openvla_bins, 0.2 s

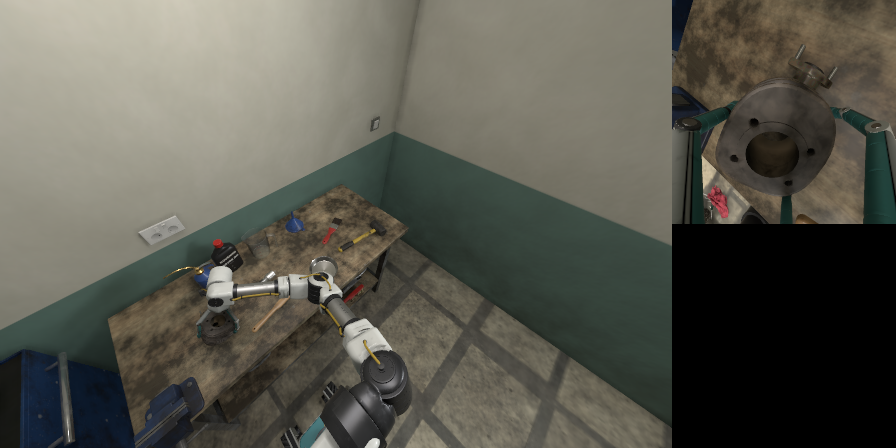R -505 440 969, -28 81 51, 68 -21 70, 131, tips 0 -77 201, 56 39 199, -59 40 199. Base. Head -43 47. Camera 1937, 0 -68 -73

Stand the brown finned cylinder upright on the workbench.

125 131 128 143 140 117 169 128 128 128 128 129 128 127 129 128 128 128 128 128 128
